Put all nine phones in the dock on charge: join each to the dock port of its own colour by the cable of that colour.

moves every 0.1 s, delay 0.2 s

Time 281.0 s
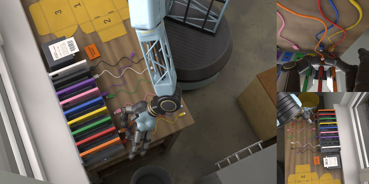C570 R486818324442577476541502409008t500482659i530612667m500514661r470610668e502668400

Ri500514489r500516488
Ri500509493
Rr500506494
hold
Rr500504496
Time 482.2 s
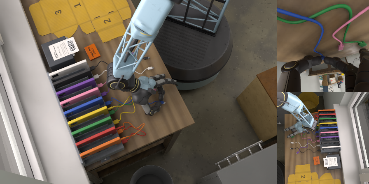C570 R523823356562577489532488594005t500484657i530614665m500512660r470595675e522666390

R482474508503529480500t500512493i500492505m500481488r500499501
R481477508504532478500t500513492i500492505m500478486
R481479509504533477500t500514491i500492505m500477485
R483481509504532476500t500515491i500493504m500476484
R483483508503532475500
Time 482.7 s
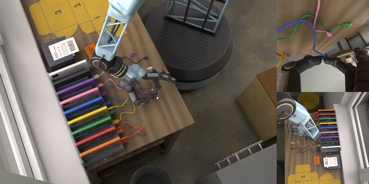C570 R515810358572559462564468570005t500484657i530603672m500512660r470594677e506661401

R482486507502532475500r500501500
R481489508502532475500
R480491508501532474500
R479494507500531474500
R478498507499531474500
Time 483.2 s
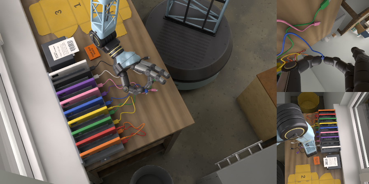C570 R505801362559533426570434527004t500484658i530598675m500512660r470595677e487664415

R478502506499530473500
R478504504498530473500
R476506502496530473500
R476508500495529474500
R475508497495527476500
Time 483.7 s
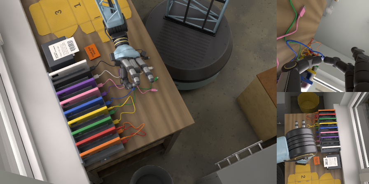C570 R493801364522512403538407497004t500484658i530598676m500512660r470595677e470676430

R475507493495524479500
R475505490495520482500
R475504488497514488500e491516513
R477504486e495507508
R481503487500502499500e499503502
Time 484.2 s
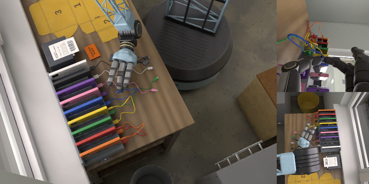C570 R479804361483502402498400498004t500484658i530598676m500512660r470595677e460691441

R486502489
R492501493t500514492i500499500m500477486
R495499496500500500500t500511494i500498501m500482490r500499500
R498500499t500508496i500497501m500487493
Ri500497501m500488493
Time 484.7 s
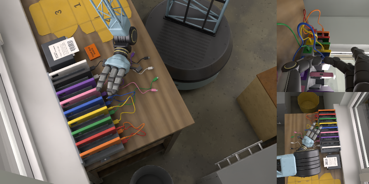C570 R471805355480502402496400498004t500484658i530597676m500512661r470595677e458692443

R500500500i500498500r500499500
hold
hold
Rr500501499
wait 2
R500501502t500509494i500501500m500486491r500501500
R499502504t500510494m500485491
hold
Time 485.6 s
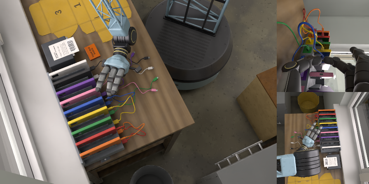C570 R470805355479502402496400498004t500484659i530594676m500512661r470594676e458692443

R499500501
hold
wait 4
R499500499
R498500498
R497500497
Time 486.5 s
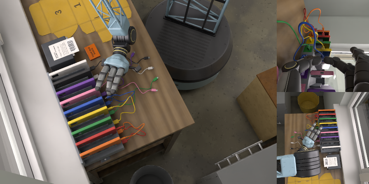C570 R470805356480502402496400498004t500484659i530595676m500512661r470594676e458692443

hold
R498500498
R498500498
R498500497
R498500498
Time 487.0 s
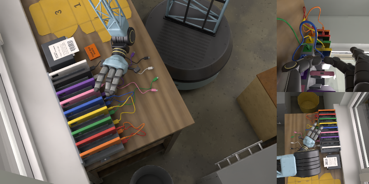C570 R469805355479502402496400498004t500484659i530595676m500512661r470594676e458692443

R498500498t500511493m500483489
R497500498t500513492m500480487
R497500497t500515491m500477485
R496499497t500517489m500475482
R500500500500500500500t500519488m500472480
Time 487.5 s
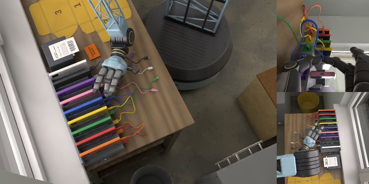C570 R468805354479503402495400498004t500484659i530595676m500512661r470594676e458692443

Rt500519487m500471479
hold
Rt500520487
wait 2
R499499499t500520486m500469477
R497498498
R496498498
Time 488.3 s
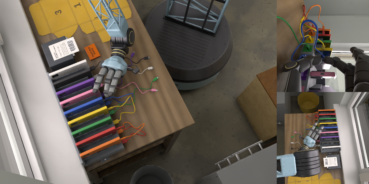C570 R468805354479503402495400498004t500485659i530595676m500512661r470594676e458692443

R496498498
hold
hold
R495499497
R493499496500500500500
R492499496
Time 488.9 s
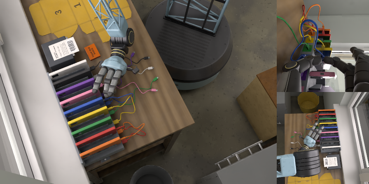C570 R467805354479503402495400498004t500485659i530595676m500512661r470594676e458692443

R491499496
hold
hold
hold
R493499496
R492499496
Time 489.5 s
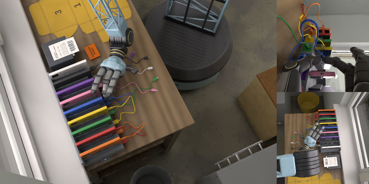C570 R466805354479505402493400497004t500485659i530595676m500512661r470594676e459691443

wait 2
R496499498t500518487i500503499m500471479r500503499
R499499499499500501500t500509493i500514493m500484489r500515492
R500499499t500499498i500524485m500500497r500524486
Rt500495499i500521486m500506499r500522486
Rt500495499i500515489m500508499r500515489
Rt500495500i500510492m500507501r500507493
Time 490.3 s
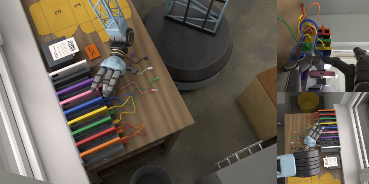C570 R467805354478504402493400497004t500484659i530607670m500512661r470608670e458691443

Rt500496500r500505496
Rm500500501r500505496
Ri500501499
Rm500499500
R501498504
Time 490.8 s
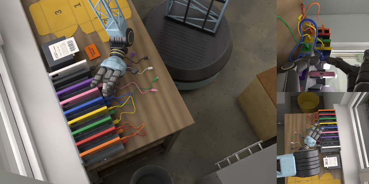C570 R467805354479504402493400497017t500478658i530624657m500519660r470621660e459691443

R503495511t500501500
R510488519501497503500
R518480523502494505500
R524479520505486511500t500501500
R525484515508478519500t500501500
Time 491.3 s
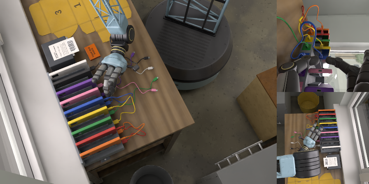C570 R468803358480504402495400497017t500478658i530625657m500518660r470625657e458688444

R524488510509472524500
R524491508509470525500
R522493506507470525500
R520494505506469525500
R519495504506469525500
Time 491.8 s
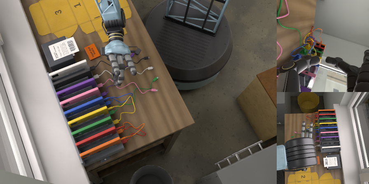C570 R481795365513516402530405489016t500479658i530625657m500518660r470625657e467669439

R519495503505469525500
R519497502503468525500
R519498501502468524500
R519500501502468524500
R520501502501467524500
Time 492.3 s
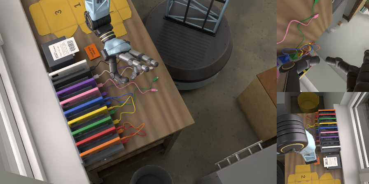C570 R492793368549538422569429509016t500479658i530625657m500518660r470625657e482654429

R519503501500467523500
R519505500500467522500
R519508500500466522500
R519510500500465521500
R518513499499466521500
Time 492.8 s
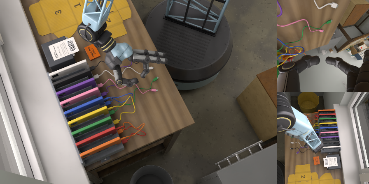C570 R502795370564562455575460552016t500479658i530625657m500518660r470625657e499645418

R517516498498466520500
R517518499499467518500
R515520499499469517500e535501479
R512521499499472515500e531503481
R511521499499476513500e528506482
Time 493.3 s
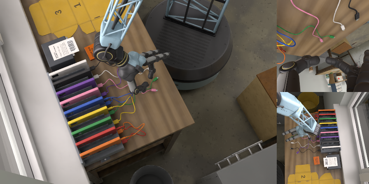C570 R511802370555583489542484589016t500479658i530625657m500518660r470625657e517642406

R508522499500483509500e520510484
R506522499500490506500
R502520500
R501515501
R500508500
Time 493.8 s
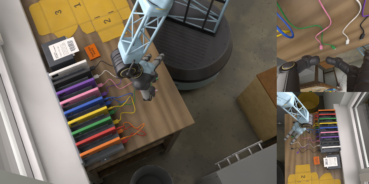C570 R515813370540592505509490599016t500479658i530625657m500518660r470625657e528646398

hold
hold
R500500501
hold
hold
